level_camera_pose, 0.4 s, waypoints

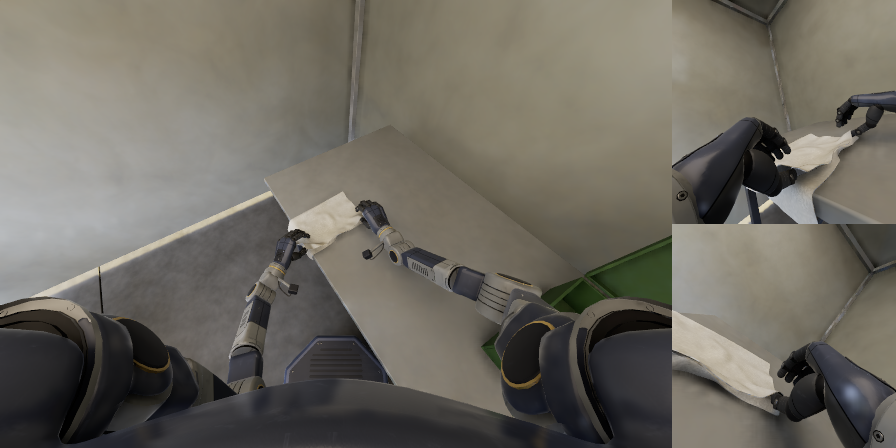R 96 715 505, -32 71 63, -32 -71 63, 24, tips 15 27 124, 21 66 125, 4 67 125, -12 67 122, -28 69 109. L -107 717 386, 54 57 62, 6 71 -71, 22, tips 15 -28 124, 21 -66 125, 4 -65 126, -12 -65 122, -28 -68 109. Base. Head 0 57. Camera 752, 0 84 54, 100 0 0
R524679376468571563468429563024t500500500i500500500m500500500r500500500l500500500 L473679346554557562506571429022t500500500i500500500m500500500r500500500l500500500 B500500500 E500500

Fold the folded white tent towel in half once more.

R528678371468571563468430564033t500495500i500504500m500505500r500506500l500505500 L478679340554557561506570429029t500503500i500496500m500495500r500495500l500495500 E501500
